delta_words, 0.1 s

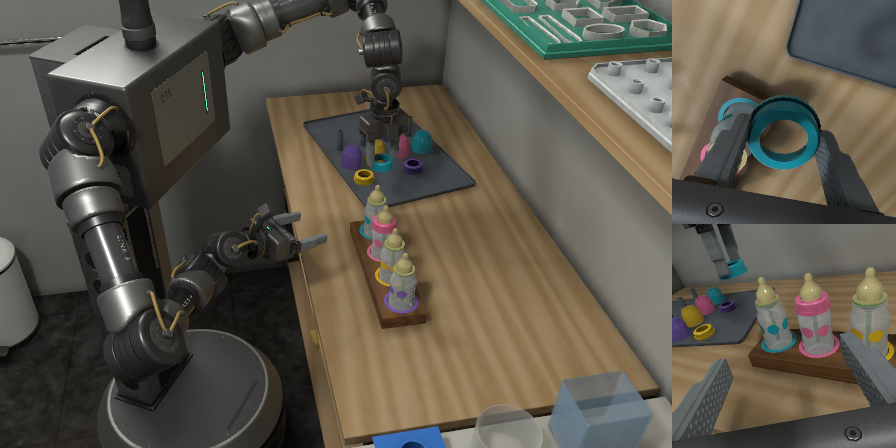R -57 891 1155, 78 19 60, 61 0 -79, 88. L 118 866 1404, 0 100 0, 90 0 43, 53. Base. Camera 1855, 0 61 80, 100 -1 0

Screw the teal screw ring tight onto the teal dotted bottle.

R right 0 L left 10 up 19 near 55 ccw 14 close 8 B500500500
